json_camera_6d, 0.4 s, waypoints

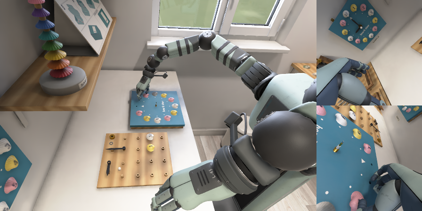R -83 -51 985, -8 72 68, -57 53 -63, 28, tips 12 12 90, 13 68 92, 5 37 62, -8 34 56. L 45 171 321, -7 74 67, 98 -8 19, 81, tips 13 10 103, 18 -89 104, 3 -89 105, -11 -90 102. Base. Camera 672, 7 -74 -67
{"right": {"position": [-0.083, -0.051, 0.985], "rotation": [0.820, 0.436, -0.371, -0.568, 0.533, -0.627], "gripper": 0.028, "thumb": [0.012, 0.012, 0.090], "index": [0.013, 0.068, 0.092], "middle": [0.005, 0.037, 0.062], "ring": [-0.008, 0.034, 0.056]}, "left": {"position": [0.045, 0.171, 0.321], "rotation": [-0.191, -0.670, 0.717, 0.979, -0.081, 0.185], "gripper": 0.081, "thumb": [0.013, 0.010, 0.103], "index": [0.018, -0.089, 0.104], "middle": [0.003, -0.089, 0.105], "ring": [-0.011, -0.090, 0.102]}, "base": [0.000, 0.000, 0.000]}

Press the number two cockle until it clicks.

{"right": {"position": [-0.080, -0.061, 0.950], "rotation": [0.822, 0.424, -0.379, -0.565, 0.524, -0.638], "gripper": 0.031, "thumb": [0.014, 0.009, 0.091], "index": [0.013, 0.068, 0.092], "middle": [0.005, 0.037, 0.062], "ring": [-0.008, 0.034, 0.056]}, "left": {"position": [0.043, 0.169, 0.322], "rotation": [-0.191, -0.669, 0.718, 0.979, -0.083, 0.184], "gripper": 0.081, "thumb": [0.013, 0.010, 0.103], "index": [0.018, -0.089, 0.104], "middle": [0.003, -0.089, 0.105], "ring": [-0.011, -0.090, 0.102]}, "base": [0.000, 0.000, 0.000]}
